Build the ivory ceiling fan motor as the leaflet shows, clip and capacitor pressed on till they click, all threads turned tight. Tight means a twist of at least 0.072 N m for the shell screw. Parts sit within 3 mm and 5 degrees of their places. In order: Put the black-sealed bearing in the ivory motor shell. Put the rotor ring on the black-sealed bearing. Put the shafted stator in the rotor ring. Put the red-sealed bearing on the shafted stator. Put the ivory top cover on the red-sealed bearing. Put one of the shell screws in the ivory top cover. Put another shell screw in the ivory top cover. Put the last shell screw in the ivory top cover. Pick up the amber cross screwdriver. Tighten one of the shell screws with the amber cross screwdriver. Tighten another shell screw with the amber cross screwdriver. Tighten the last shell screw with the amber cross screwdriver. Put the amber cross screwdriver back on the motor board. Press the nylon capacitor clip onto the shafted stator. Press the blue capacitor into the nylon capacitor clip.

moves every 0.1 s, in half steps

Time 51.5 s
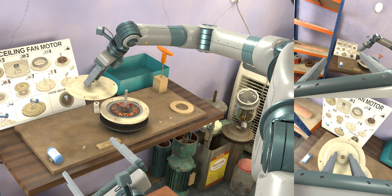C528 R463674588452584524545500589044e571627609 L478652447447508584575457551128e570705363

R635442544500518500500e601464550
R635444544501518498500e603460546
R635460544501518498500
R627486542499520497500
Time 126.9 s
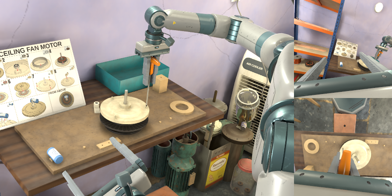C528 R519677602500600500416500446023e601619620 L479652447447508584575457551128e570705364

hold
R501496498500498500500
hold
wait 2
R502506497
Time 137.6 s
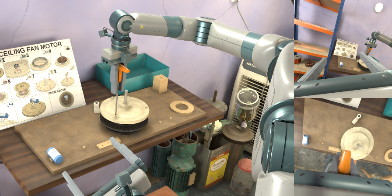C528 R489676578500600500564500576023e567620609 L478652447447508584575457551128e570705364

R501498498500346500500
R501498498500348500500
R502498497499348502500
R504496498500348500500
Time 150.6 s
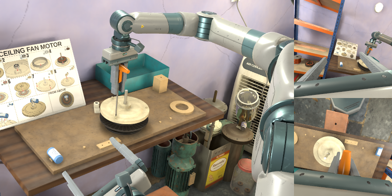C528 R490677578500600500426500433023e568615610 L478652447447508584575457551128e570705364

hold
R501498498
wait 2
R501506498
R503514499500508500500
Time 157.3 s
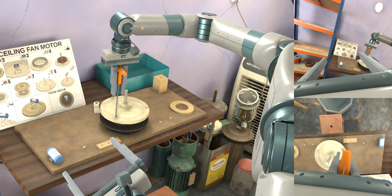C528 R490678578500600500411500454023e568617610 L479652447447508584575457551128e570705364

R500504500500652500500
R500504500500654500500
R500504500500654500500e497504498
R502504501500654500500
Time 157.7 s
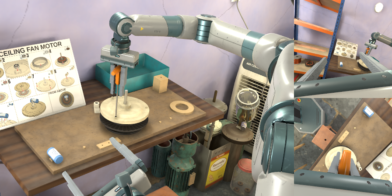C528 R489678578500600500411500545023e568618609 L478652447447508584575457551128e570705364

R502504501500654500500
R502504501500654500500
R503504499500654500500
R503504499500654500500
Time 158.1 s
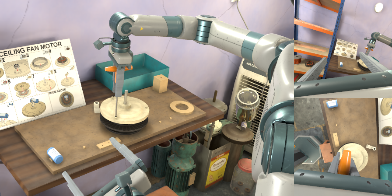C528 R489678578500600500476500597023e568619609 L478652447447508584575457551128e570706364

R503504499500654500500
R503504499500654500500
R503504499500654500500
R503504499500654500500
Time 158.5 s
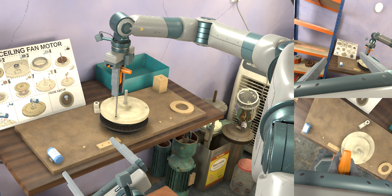C528 R489679578500600500557500582023e568621609 L478652447447508584575457551128e570706364

R503504499500654500500
R503504499500654500500
R503504499500654500500
R503504499500654500500e499510497
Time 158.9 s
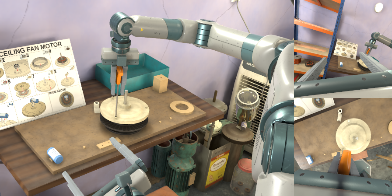C528 R490679578500600500599500510023e568623609 L479652447447508584575457551128e570706364

R503504499500654500500
R503502499500646500500
R503494499500608500500
R501486498500554500500
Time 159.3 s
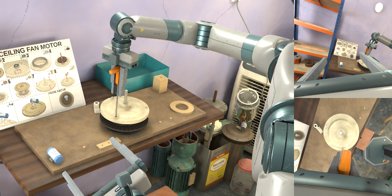C528 R490679578500600500577500436023e568624608 L478652447447508584575457551128e570705364

R501484498500478500500
R501486498500414500500
R501492498500372500500
R501496498502354501500
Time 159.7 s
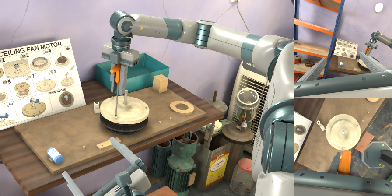C528 R490677578500600500592499461023e568623609 L478652447447508584575457551128e570705364

R501498498501350503500
R501496498499348502500
R501496498500348500500
R501498498500348500500e497486501
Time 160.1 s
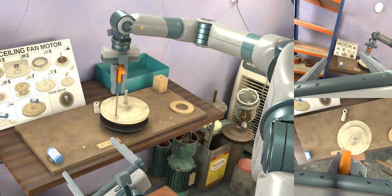C528 R489677578500600500594500533023e568621609 L478652447447508584575457551128e570705364

R499498497500348500500
R501496498500348500500
R501496498500346500500
R502498497499346502500
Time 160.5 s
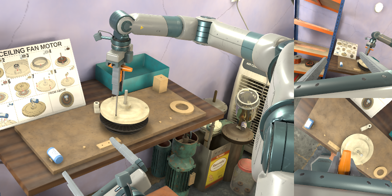C528 R489677578500600500537500593023e568619609 L478652447447508584575457551128e570705364

R502498497499346502500
R502498497500348500500
R504498498500348500500
R504496498500348500500
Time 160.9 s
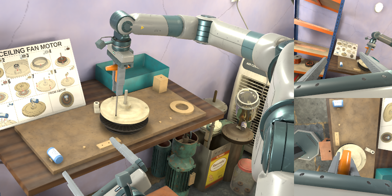C528 R489677578500600500445500583023e568618609 L478652447447508584575457551128e570705364

R504496498500348500500
R503496499500346500500
R503498499500346500500e497486501
R503498499500346500500
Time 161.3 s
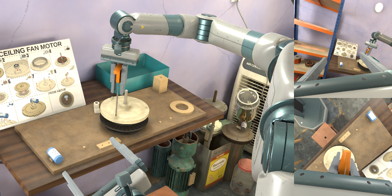C528 R490677578500600500403500523023e568617610 L478652447447508584575457551128e570705364

R503498499500348500500
R503496499500356500500
R504498498500394500500
hold
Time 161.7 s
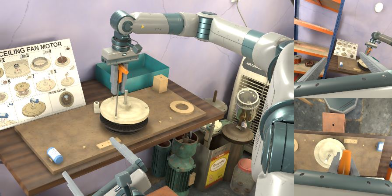C528 R490677578500600500421500438023e568616610 L478652447447508584575457551128e570705364

hold
hold
R501496498500498500500
hold
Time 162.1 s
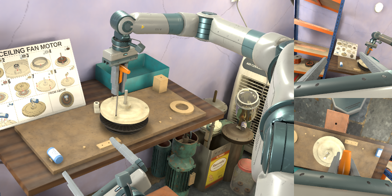C528 R490677578500600500428500431023e568616610 L478652447447508584575457551128e570705364

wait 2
R503508499
R503516499500508500500
R501516498500546500500
R501508498502592501500
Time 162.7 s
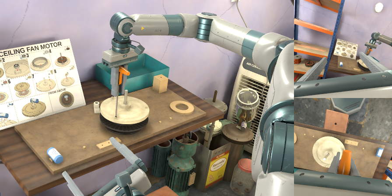C528 R490679578500600499424500435023e569616610 L478652447447508584575457551128e570705364

R499504497501628498500
R499504497500646500500
R498504499500652500500
R500504500500654500500
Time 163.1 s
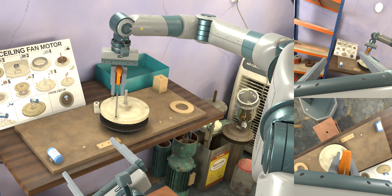C528 R489679578500600500400500504023e568618609 L478652447447508584575457551128e570705364

R500504500500654500500
R500504500500654500500e501508498
R500504500502654501500
R500504500502654501500
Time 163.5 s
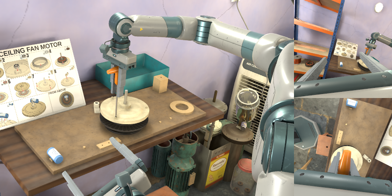C528 R489679578501600500429501571023e568619609 L478652447447508584575457551128e570705364

R502504501502654501500
R501502503501654503500
R501504503499654502500
R501504503500654500500
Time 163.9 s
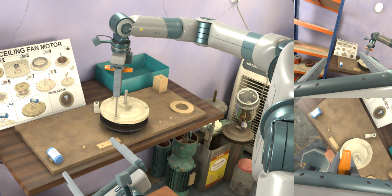C528 R489679578500600500518500598023e568621609 L479652447447508584575457551128e570705364

R502504501500654500500e497506498
R502504501502654501500
R504504500502654501500
R504504500502654501500
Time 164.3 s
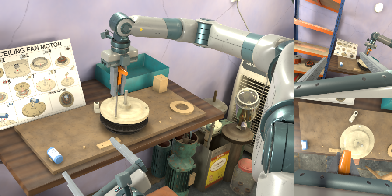C528 R489679578500600500586500551023e568622609 L479652447447508584575457551128e570705364

R504504500502654501500
R504504500500654500500
R503504499500654500500
R503502499500648500500
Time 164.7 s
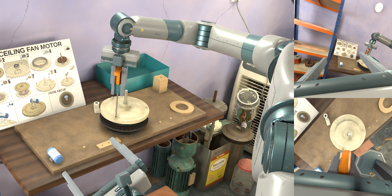C528 R490679578500600499595500468023e568624609 L478652447447508584575457551128e570705364

R503494499501608498500
R503486499500554500500
R501484498502480501500
R500484500502422501500
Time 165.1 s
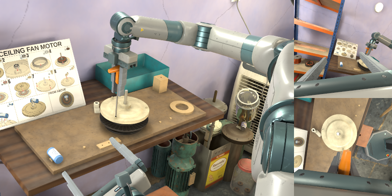C528 R490678579500600500574500433023e568625608 L478652447447508584575457551128e570705364

R501490498500384500500
R498494499500368500500
R498498499500362500500
R498498499500360500500
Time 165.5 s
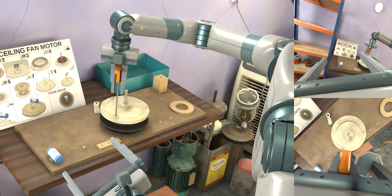C528 R489677579500600500600500495023e568623608 L478652447447508584575457551128e570705364

R501498498500360500500
R501496498499360502500
R499496497499360502500e499486502
R500498496499360502500
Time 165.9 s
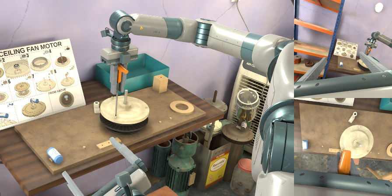C528 R489677578500600500574500567023e568622609 L478652447447508584575457551128e570705364

R500498496500360500500
R502498497500360500500
R502496497500360500500
R502498497500360500500
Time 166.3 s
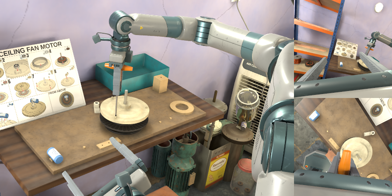C528 R489677578500600500515500599023e567620609 L478652447447508584575457551128e570705364

R502496497499360502500
R502498497499368502500
R504498498500404500500
R504498498500446500500
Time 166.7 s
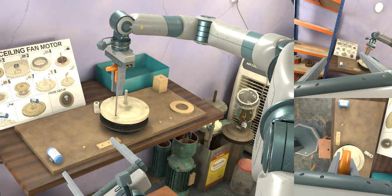C528 R489677578500600500443500582023e568619609 L478652447447508584575457551128e570705364

hold
R501496498
R501496498500498500500
hold
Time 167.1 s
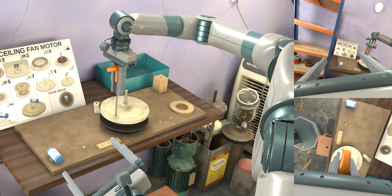C528 R489677578500600500430500572023e568619609 L478652447447508584575457551128e570705364

hold
R503508499
R503516499500506500500
R503516499500542500500
R500510500500584500500
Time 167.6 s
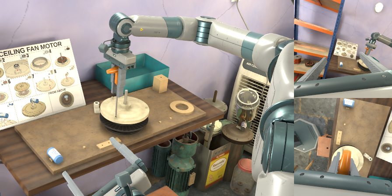C528 R489679578500600500439500579023e568620609 L478652447447508584575457551128e570705364

R500504500500618500500e495504497
R502504501502632501500
R502504501502638501500
R502504501502640501500
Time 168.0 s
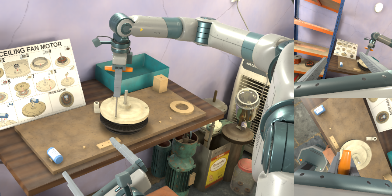C528 R489679578500600500506500600023e568620609 L479652447447508584575457551128e570705364

R502504501500640500500
R502504501500640500500
R503504502500640500500
R503504502502640501500
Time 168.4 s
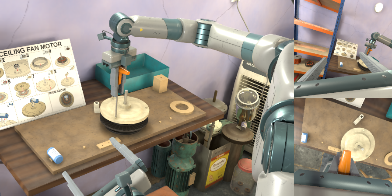C528 R489679578500600499575500567023e568622609 L478652447447508584575457551128e570705364

R504504500502640501500
R504504500502636501500
R504504500500626500500
R504504500500612500500
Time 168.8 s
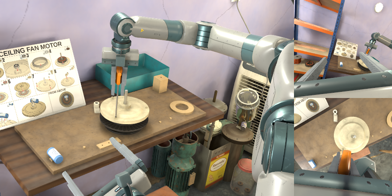C528 R490679578500600499600500499023e568624609 L478652447447508584575457551128e570705364

R503504499500602500500
R503504499501592498500e495502497
R503504499501566498500
hold
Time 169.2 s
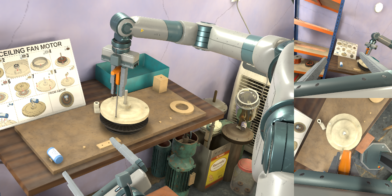C528 R490679578500600499589500454023e568625608 L478652447447508584575457551128e570705364

hold
hold
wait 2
R503492499
R503484499502492501500
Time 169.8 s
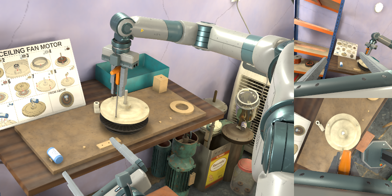C528 R490679578500600499587500451023e568625608 L478652447447508584575457551128e570705364

R502482501502456501500
R500484500502414501500
R501492498500382500500
R499496497500368500500
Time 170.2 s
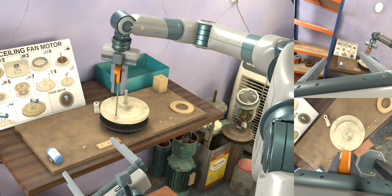C528 R490677579500600500597500477023e568623609 L478652447447508584575457551128e570705364

R499496497500362500500
R499496497500360500500
R499496497500360500500
R499498497500360500500
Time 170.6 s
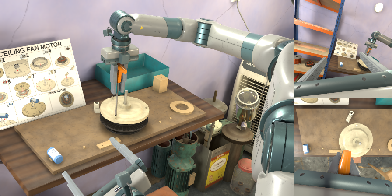C528 R489677579500600500581500559023e568621609 L478652447447508584575457551128e570705364

R500498496500360500500
R500498496499360502500
R500496496499360502500
R502496497500360500500
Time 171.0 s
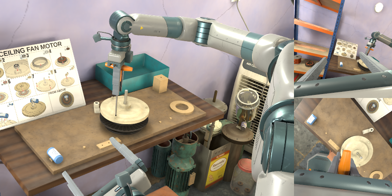C528 R489677578500600500516500599023e568620609 L478652447447508584575457551128e570705364

R502498497500360500500
R502498497500360500500
R502498497500360500500
R504496498500368500500
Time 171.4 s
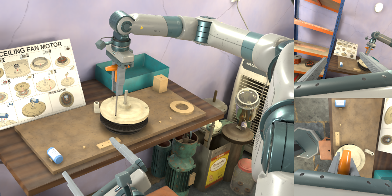C528 R489677578500600500441500581023e568619609 L478652447447508584575457551128e570705364

R504498498500404500500
R504498498500446500500
hold
hold
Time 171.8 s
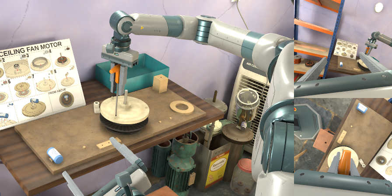C528 R489677578500600500413500550023e568619609 L478652447447508584575457551128e570705364

hold
hold
R503506499
R503516499500504500500
R503516499500528500500e498502499
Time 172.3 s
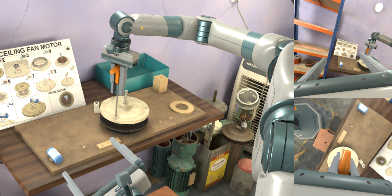C528 R489678578500600500413500549023e568619609 L478652447447508584575457551128e570705364

R500510500500556500500
R500502500500580500500
R500502500500590500500
R500502500500592500500
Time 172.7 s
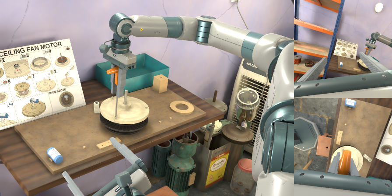C528 R489679578500600500436500577023e568619609 L479652447447508584575457551128e570705364

R500502500500588500500
R502502501502564501500
R503502499502538501500
hold
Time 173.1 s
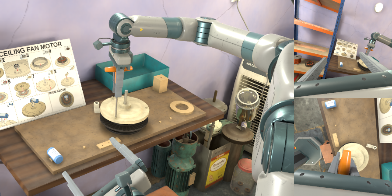C528 R489679578500600500471500596023e568620609 L478652447447508584575457551128e570705364

hold
hold
hold
R500502500500528500500
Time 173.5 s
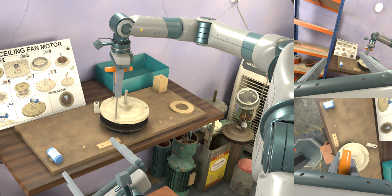C528 R489679578500600500473500596023e568620609 L478652447447508584575457551128e570705364

R502502501500558500500
R502502501500582500500
R502502501500590500500
R502502501500594500500
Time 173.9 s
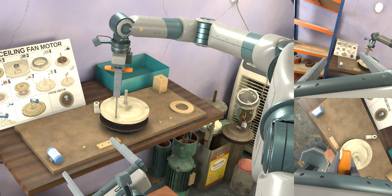C528 R489679578500600500509500600023e568621609 L478652447447508584575457551128e570705364

R502502501502590501500
R502502501502566501500
R503502499502538501500
hold
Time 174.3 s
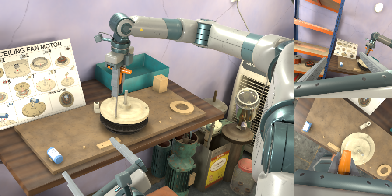C528 R489679578500600500546500589023e568622609 L479652447447508584575457551128e570705364

hold
hold
hold
R502492501500498500500
R500480500500484500500
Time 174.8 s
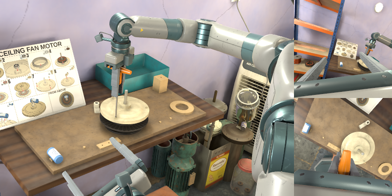C528 R489679578500600500548500588023e568622609 L478652447447508584575457551128e570705364

R500464500500446500500e496470502
R500450500502404501500e495448504
R502452513502376501500e499448506
R497460531500368500500e501460505
